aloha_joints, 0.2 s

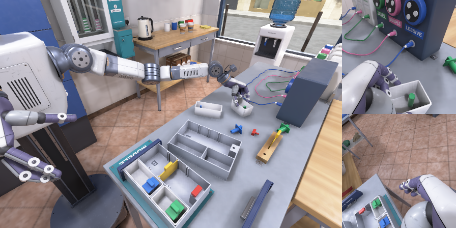R joints 113 23 -87 133 -114 90 3, 433 44 1171, 39 73 -56, 67 -64 -36, 96, tips 15 -12 123, 21 106 124, 4 106 125, -13 107 122, -28 104 102. L joints 11 61 21 57 56 -49 40, 511 791 939, 55 -21 -81, -36 -93 0, 34, tips 15 -13 125, 16 -79 126, 6 -44 70, -10 -40 61, -21 -40 56. Torso joints 704. Base. Camera 744 38 1424, -55 56 -62, 71 70 -1
[0.184, 1.070, 0.370, 0.998, 0.981, -0.862, 0.699, 0.35, 0.015, -0.013, 0.125, 0.016, -0.079, 0.126, 0.006, -0.044, 0.070, -0.010, -0.040, 0.061, -0.021, -0.040, 0.056, 1.968, 0.407, -1.513, 2.324, -1.995, 1.565, 0.054, 1.00, 0.015, -0.012, 0.123, 0.021, 0.106, 0.124, 0.004, 0.106, 0.125, -0.013, 0.107, 0.122, -0.028, 0.104, 0.102, 0.704, 0.000, 0.000, 0.000]

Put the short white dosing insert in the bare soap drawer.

[0.164, 1.108, 0.367, 1.047, 0.990, -0.900, 0.756, 0.20, 0.016, -0.025, 0.124, 0.017, -0.067, 0.124, 0.006, -0.044, 0.067, -0.010, -0.040, 0.059, -0.021, -0.040, 0.054, 1.969, 0.408, -1.512, 2.324, -1.993, 1.565, 0.053, 1.00, 0.015, -0.012, 0.123, 0.021, 0.106, 0.124, 0.004, 0.106, 0.125, -0.013, 0.107, 0.122, -0.028, 0.104, 0.102, 0.703, 0.000, 0.000, 0.000]
